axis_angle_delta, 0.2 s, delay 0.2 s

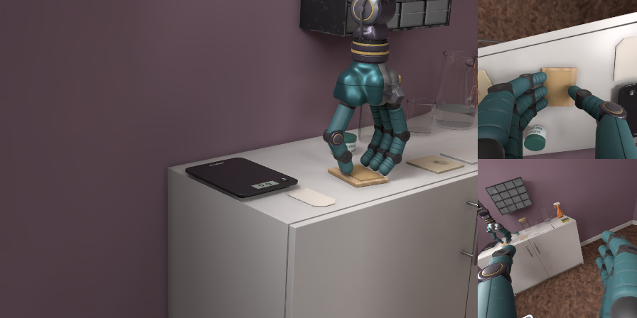R 716 -11 226, 24 96 -14, 92 -27 -28, 202, tips 0 -119 232, 37 116 235, 0 116 235, -37 116 235. L 224 834 43, 0 0 -100, -98 20 0, 49, tips 0 41 232, 37 -37 235, 0 -37 235, -37 -37 235. Camera -1078 -353 583, 59 75 -30, 79 -62 2

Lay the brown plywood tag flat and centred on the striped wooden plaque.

right position: 0.0 0.0 0.0; rotation: 0.74 -0.68 0.01 0.1
left position: -0.3 -0.2 3.5; rotation: 0.92 -0.39 -0.01 2.0; gripper: 6.0; thumb: 0.0 0.6 0.0; index: 0.0 -0.8 0.0; middle: 0.0 -0.8 0.0; ring: 0.0 -0.8 0.0
